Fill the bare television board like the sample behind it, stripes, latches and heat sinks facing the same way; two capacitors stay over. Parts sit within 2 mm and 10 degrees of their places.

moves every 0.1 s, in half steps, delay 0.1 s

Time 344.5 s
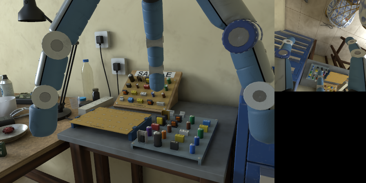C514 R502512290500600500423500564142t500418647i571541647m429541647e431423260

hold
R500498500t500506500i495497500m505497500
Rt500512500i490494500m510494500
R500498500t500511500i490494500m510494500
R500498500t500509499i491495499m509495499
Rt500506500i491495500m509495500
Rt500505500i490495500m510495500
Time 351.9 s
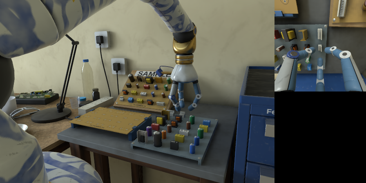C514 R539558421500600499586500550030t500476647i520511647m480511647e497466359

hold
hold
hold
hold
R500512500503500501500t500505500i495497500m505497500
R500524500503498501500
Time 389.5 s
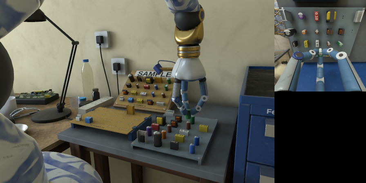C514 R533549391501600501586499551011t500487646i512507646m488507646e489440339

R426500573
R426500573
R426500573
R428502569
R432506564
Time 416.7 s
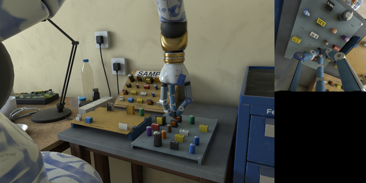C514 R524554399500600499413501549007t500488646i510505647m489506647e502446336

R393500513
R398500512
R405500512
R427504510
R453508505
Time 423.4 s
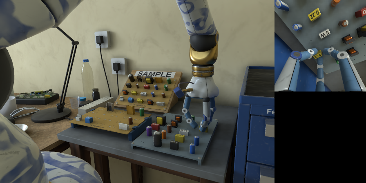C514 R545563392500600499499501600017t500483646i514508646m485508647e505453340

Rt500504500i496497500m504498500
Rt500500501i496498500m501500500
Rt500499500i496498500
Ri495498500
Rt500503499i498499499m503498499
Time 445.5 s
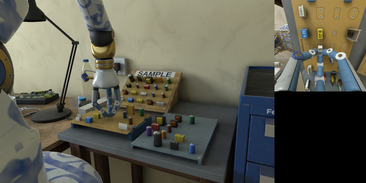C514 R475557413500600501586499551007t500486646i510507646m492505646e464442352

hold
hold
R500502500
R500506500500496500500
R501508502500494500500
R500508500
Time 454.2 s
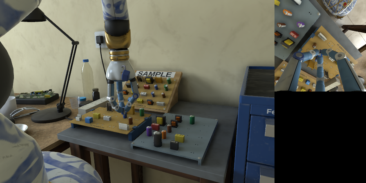C514 R486551405500600499402501522008t500487646i510506646m489506646e484439340

R481522518500464500500
R491520508500482500500
R497514502
R500506500
R500502500
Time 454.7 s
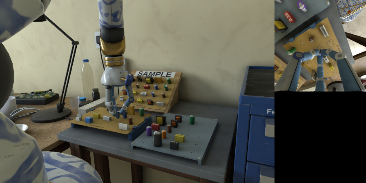C514 R482556408500600498400500499008t500487646i510506646m489506646e486443345

hold
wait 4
R500502500
R500506500
R499508498
R499508498
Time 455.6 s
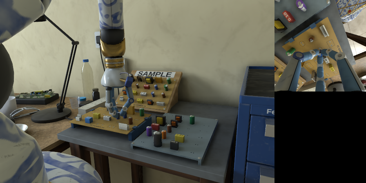C514 R482557408500600499400500499008t500487646i510506646m489506646e486444346

R500506500500502500500
R500506500
R500506500
R502506499t500508496m509494495
R500500500
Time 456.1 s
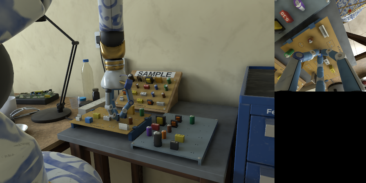C514 R482558408500600499400500500007t500488646i510506646m490506646e486444346

R500498500
hold
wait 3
R502496499
R502494499
R500494500
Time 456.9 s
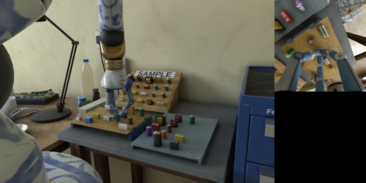C514 R482558408500600499400500500008t500488646i510506646m489506646e486444346

hold
R500498500
hold
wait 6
R500502500500504500500
R500504500
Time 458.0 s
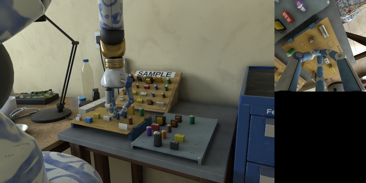C514 R482557408500600499400500500008t500488646i510506646m489506646e486444346

R500504500
R500504500
R500506500
R500506500
R500506500
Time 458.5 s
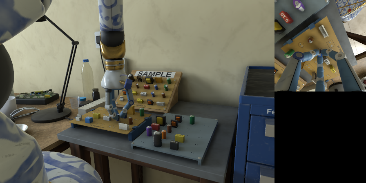C514 R482558408500600499400500502008t500488646i510506646m489506646e486444346

hold
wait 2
Rt500504498i495497497m505497497
Rt500501500i499500500m501500500
Rt500499500i501500500m499500500
Rt500498500i501501500m499501500
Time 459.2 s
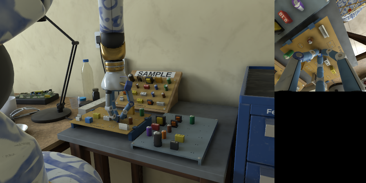C514 R482559408500600499400500502010t500487646i511506647m489506647e486445347

Rt500498499i502501499m498501499
Rt500497500i502501500m498501500
Rt500497500i503502500m497502500
Ri504502500m497502500
Rt500498500
Rm498501500
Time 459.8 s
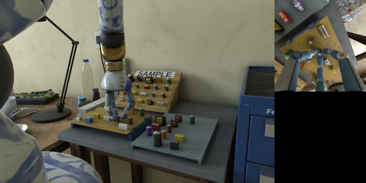C514 R482559408500600499400500502018t500483646i514508646m485508646e486445347

R500498500
R500494500
R499484498
R501476497
R505478497500498500500
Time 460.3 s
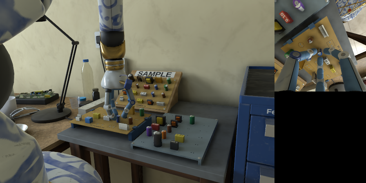C514 R482558408500600499400500502021t500481646i516509646m483509646e486444346

R511484498500494500500
R531490492500484500500
R560496482500466500500
R588500473500452500500
R600504470500444500500
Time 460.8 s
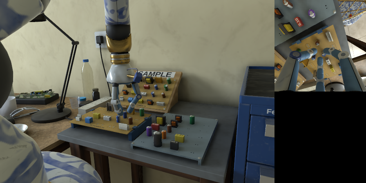C514 R490554406500600499401500487021t500481646i516509646m483509646e490442342

R589510472499448498500
R563520480499462498500
R537522490502478499500
R516518495
R503510498
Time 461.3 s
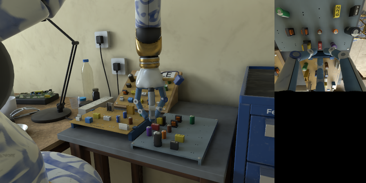C514 R509558400501600499414500450021t500481646i516509646m483509646e502446336

hold
hold
R500500500
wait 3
R499506498498498501500
R499512498
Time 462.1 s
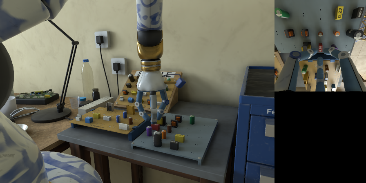C514 R510559399501600499414500450021t500481646i516509646m483509646e502447336

R499518498
R499518498
R500514500
R500508500
hold
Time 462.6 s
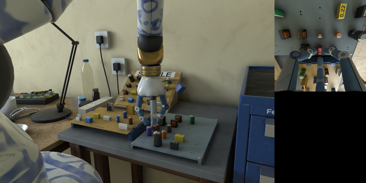C514 R510563399500600498414499449021t500481646i516509646m483509646e503449338

R500500500
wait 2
Rt500502500i498499500m502499500
Rt500504500i496498500m504498500
hold
Rt500504500i496498500m504498500
Rt500504500i496498500m504498500
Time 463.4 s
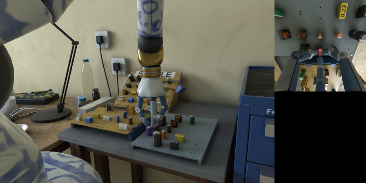C514 R510564399500600498414499449015t500484646i514508646m486508646e503449338

Rt500499500i501500500m504498500
Ri501500500m504498500
Rm504498500
Rm504497500
Rm504497500
